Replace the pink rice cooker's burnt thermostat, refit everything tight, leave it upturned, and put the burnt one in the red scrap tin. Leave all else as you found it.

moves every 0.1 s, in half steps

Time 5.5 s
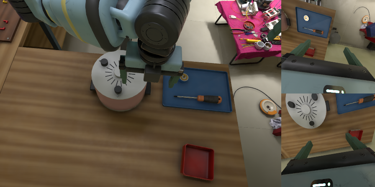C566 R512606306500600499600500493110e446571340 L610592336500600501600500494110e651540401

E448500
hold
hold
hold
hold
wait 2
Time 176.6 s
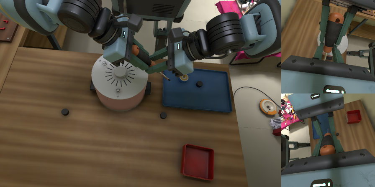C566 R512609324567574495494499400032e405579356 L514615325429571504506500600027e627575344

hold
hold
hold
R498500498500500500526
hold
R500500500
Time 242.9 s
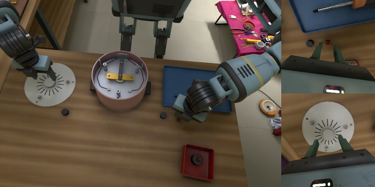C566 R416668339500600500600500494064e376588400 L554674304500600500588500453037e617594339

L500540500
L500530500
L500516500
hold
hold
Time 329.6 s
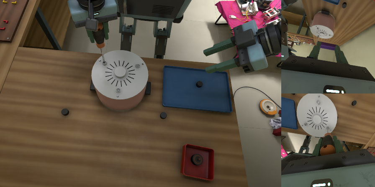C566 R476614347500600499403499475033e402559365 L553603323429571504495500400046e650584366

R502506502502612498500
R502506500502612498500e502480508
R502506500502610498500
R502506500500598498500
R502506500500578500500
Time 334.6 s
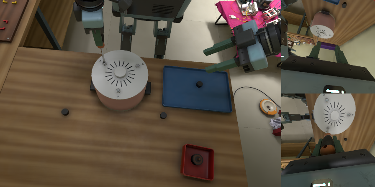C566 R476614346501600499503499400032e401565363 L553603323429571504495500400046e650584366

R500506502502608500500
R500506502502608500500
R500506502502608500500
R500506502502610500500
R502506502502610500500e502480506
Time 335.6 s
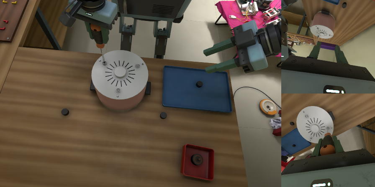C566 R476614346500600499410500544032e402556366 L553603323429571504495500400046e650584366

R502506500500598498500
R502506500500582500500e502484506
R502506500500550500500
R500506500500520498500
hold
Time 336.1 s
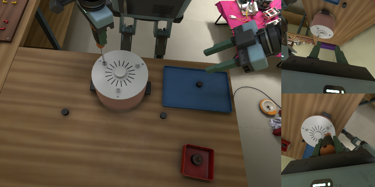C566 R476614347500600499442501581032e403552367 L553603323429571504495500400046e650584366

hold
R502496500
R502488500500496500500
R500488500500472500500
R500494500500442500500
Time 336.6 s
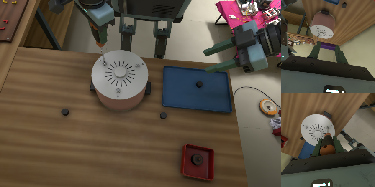C566 R477612347500600499430501571032e403552367 L553603323429571504495500400046e650584366

R498500500502416500500e496514494
R498500500500398500500
R500500500500392500500
R500502500500392500500e498520492
R500500500500392500500
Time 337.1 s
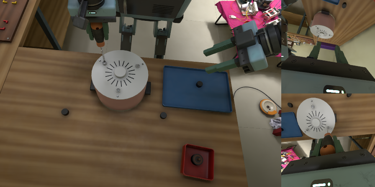C566 R476612347500600500402500482032e402557365 L553603323430571504495500400046e650584366

R498500502500392500500
R498500500500390500500e498518494
R498500498500390500500
R500498498500390500500
R500500500500392500500e500520492
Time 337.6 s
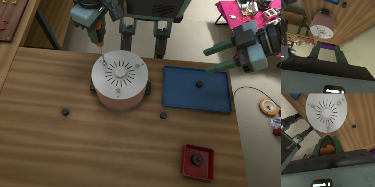C566 R476612346500600500466500406032e401563363 L553603323429571504495500400046e650584366

R500500500500392500500
R500500498500390500500e498518494
R500500498500390500500
R500500498500390500500
R500500500500392500500e502518494
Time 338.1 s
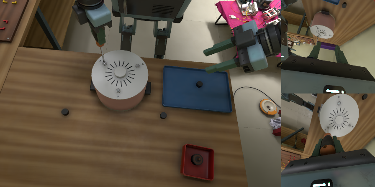C566 R476612346500600500564500423032e401569361 L553603323429571504495500400046e650584366

R500500500500392500500
R502500500500390500500e504512494
R502502500500392500500
R502498498500392500500
R502498500500392500500e502516494
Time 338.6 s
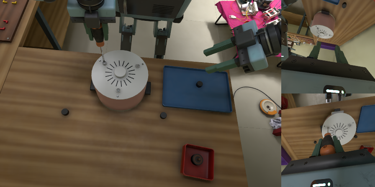C566 R476612346500600500599500516032e402574359 L553603323429571504495500400046e650584366

R500500500500408500500
R500502500500426500500
R500510500500458500500
R500518500
R500512500500498500500
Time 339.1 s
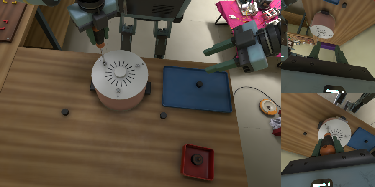C566 R476614346501600500582500557033e403578358 L553603323429571504495500400046e650584366

R500506500
hold
hold
R500506500500530500500
R498506500500564500500e498490504
R498506500500588500500
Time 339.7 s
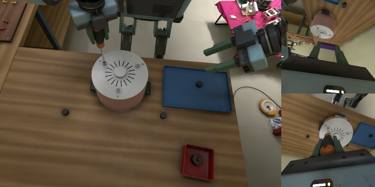C566 R476614346500600500593500538032e402576359 L553603323429571504495500400046e650584366

R498506500500602500500e496486506
R498506500500610500500
R498506500502612500500e494482508
R498506500502612500500
R498506502502612500500
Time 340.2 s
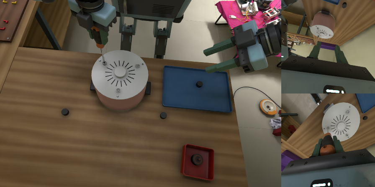C566 R476614346501600499582499442032e401572360 L553603323429571504495500400046e650584366

R498506502500612502500e498486504
R498506502502612502500
R498506502502612500500e500484506
R500506502502610500500
R500506504502610500500e500480506
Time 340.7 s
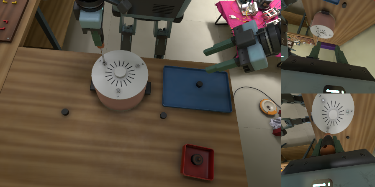C566 R476614346500600499491499400032e401568362 L553603323429571504495500400046e650584366

R500506502502612500500
R500506502502612500500
R502506502502612500500e504478506
R502506502502610500500
R502506502500612500500
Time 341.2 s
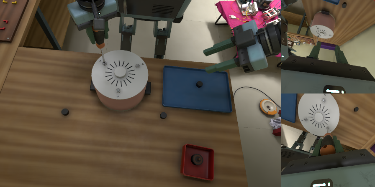C566 R476614346500600499410500457032e401562364 L553603323429571504495500400046e650584366

R502506502500612500500
R502506500502612498500e502480508
R500506500502612498500
R502506500500610498500
R502506500500596500500
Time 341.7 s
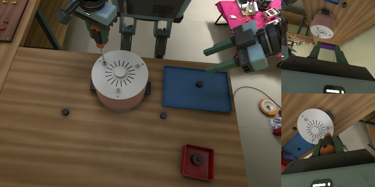C566 R476614347500600499417500556032e402557366 L553603323429571504495500400046e650584366

R502506498502576500500
R500506498502544498500
R500506500500516498500
hold
hold
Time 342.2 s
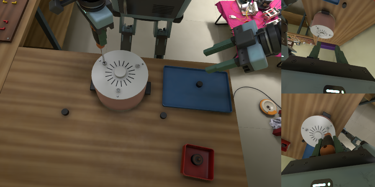C566 R476614347500600499442500581032e402555366 L553603323429571504495500400046e650584366

R500496500
R500488500500496500500
R500488500500472500500e502494502
R500494500500442500500e500504498
R500500500500416500500
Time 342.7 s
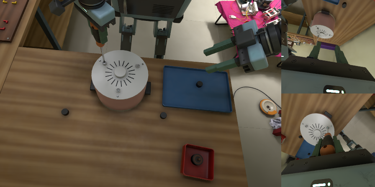C566 R477612347500600499425500566032e402555366 L553603323429571504495500400046e650584366

R498500500500400500500
R498500500500392500500e498518494
R498500502500390500500
R500500502500392500500
R500500500500392500500e496518494
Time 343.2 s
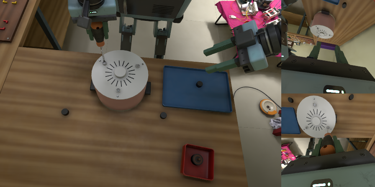C566 R476612347500600499404500472032e401561364 L553603323429571504495500400046e650584366

R500500498500390500500
R498500498500392500500
R498500500500392500500e500518494
R498500498500392500500
R500500498500390500500
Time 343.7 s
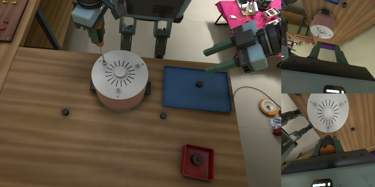C566 R476612346500600499476499403032e401566362 L553603323429571504495500400046e650584366

R500500500500390500500e502516494
R502500500500392500500
R500500500500392500500
R500500498500392500500e502518494
R500500498500390500500
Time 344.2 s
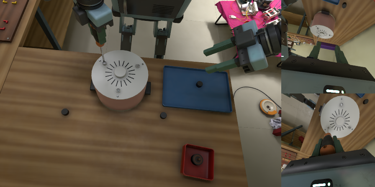C566 R476612346500600500571499430032e401572360 L553603323430571504495500400046e650584366

R502500500500390500500e504512494
R502500500500390500500
R502498500500392500500
R502500500500394500500e506512494
R500502500500406500500e500492502
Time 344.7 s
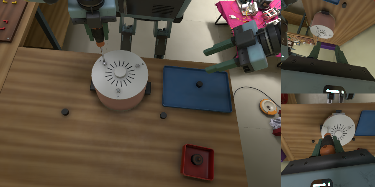C566 R476612346500600500597500526032e403576358 L553603323429571504495500400046e650584366

R500502500498426500500e498488504
R500510500498458500500
R500518500
R500514500
hold
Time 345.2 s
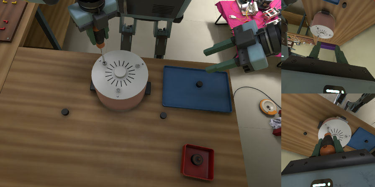C566 R476614346500600499582500557032e402576359 L553603323429571504495500400046e650584366

hold
R500508500502526500500
R498508500502558500500
R498508500500584500500e494490506
R498508500500600500500e492484508
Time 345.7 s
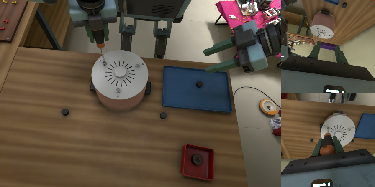C566 R476614346500600499599500514032e402574359 L553603323429571504495500400046e650584366

R498508500502610500500e496486506
R498508500502610500500e494488506
R498508500502612500500e496486506
R498508502502610500500e496488506
R498508502500612500500e498486506
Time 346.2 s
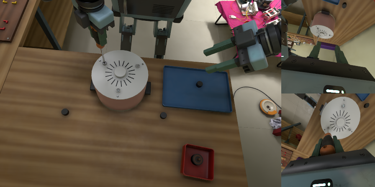C566 R476614346500600499562499422032e401569361 L553603323429571504495500400046e650584366

R500508502502612500500e496486506
R500508502502612500500e502486504
R500508502502608500500e500488504
R500508502502602500500e500488502
R500508502502592500500e500490504
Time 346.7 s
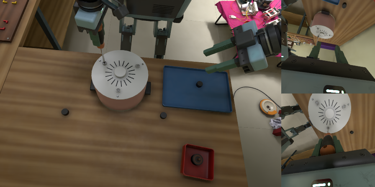C566 R476614346500600499468499405032e401565363 L553603323429571504495500400046e650584366

R500508502500578500500e500490504
R500508502500564500500e500490504
R500508502502560500500e500494502
R500508500502560500500e500494502
R500508500502560500500e502492502
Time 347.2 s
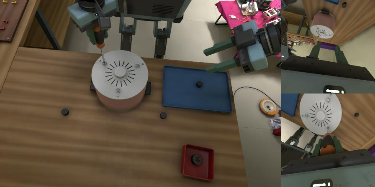C566 R476614347500600499421500439032e401562364 L553603323429571504495500400046e650584366

R500508502500560500500e500494502
R500508502500560500500e500490504
R500508500502560500500
R500508500502546500500
R500508500502532500500
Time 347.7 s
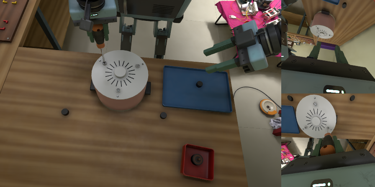C566 R476614347500600499402500481032e401559365 L553603323429571504495500400046e650584366

R500508500502524500500
R500508500500522500500
R500508500500524500500
R500508500500524500500
R500508500502524500500
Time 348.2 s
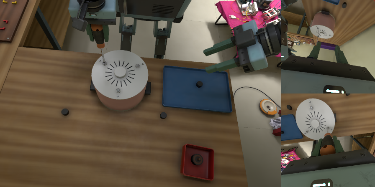C566 R476614347500600499400500499032e402558365 L553603323429571504495500400046e650584366

R500508500502524500500
R500508500500524500500
R500508500500524500500
R500508500500524500500
R500508500502524500500
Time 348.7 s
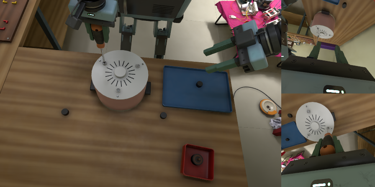C566 R476614347500600499401500517032e402558365 L553603323429571504495500400046e650584366

R500500498500498500500
hold
hold
R500500500
hold
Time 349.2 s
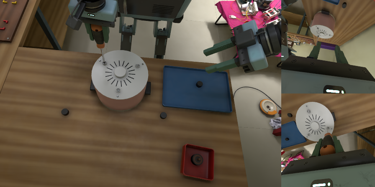C566 R476614347500600499401500514032e402558365 L553603323429571504495500400046e650584366

hold
R500488500
R500476500
R502474500500492500500
R504482500500480500500
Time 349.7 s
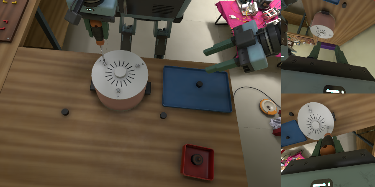C566 R477610347500600499401500510032e402556366 L553603323429571504495500400046e650584366

R512490499500454500500
R518496499500426500500e517506483
R522500499500406500500e521510479
R526500498500396500500e521516475
R526500498500394500500e521518475
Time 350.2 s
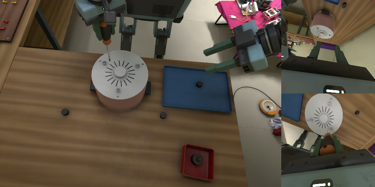C566 R482609346500600499424499436032e406559361 L553603323430571504495500400046e650584366

R526500498500394500500e523514477
R526500498500394500500e526518474
R526500498500392500500e524518474
R524500499500392500500e523518479
R524500499500392500500e523520479
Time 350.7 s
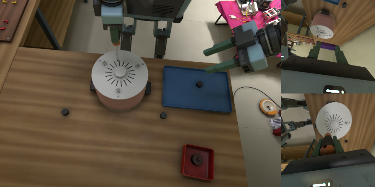C566 R489609346500600499515499401032e413563354 L553603323430571504495500400046e650584366

R526500498500392500500e527518478
R526500498500394500500
R526500498500394500500
R526500498500392500500
R526500498500390500500e529516482
